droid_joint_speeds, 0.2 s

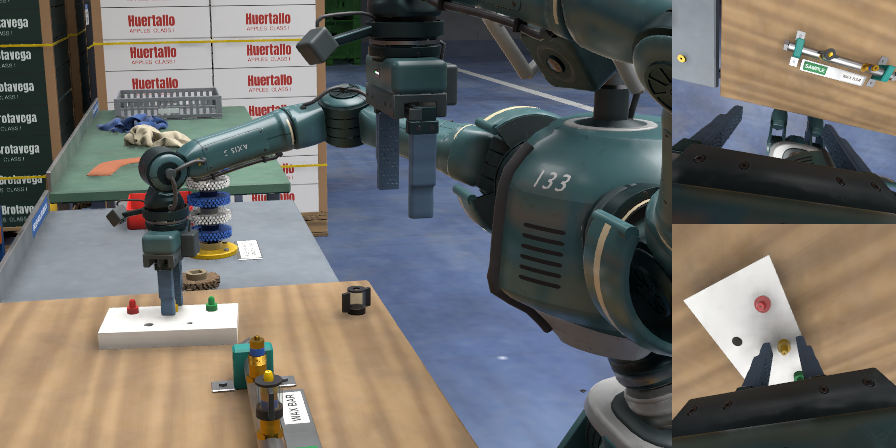R joints 108 54 -122 73 -75 78 -149, 528 -412 40, -1 -1 -100, -28 -96 1, 34. L joints 153 42 -109 109 -40 100 -117, 311 167 329, 0 0 -100, 0 -100 0, 110. Torso joints 343. Base. Camera 520 991 512, -17 -95 -25, -98 18 -1

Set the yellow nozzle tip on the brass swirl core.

[0.01, 0.03, 0.00, 0.04, -0.02, -0.04, 0.01, 0.88, 0.00, 0.00, 0.00, 0.00, 0.00, 0.00, 0.00, 0.00, 0.000, 0.000, 0.000, 0.00]
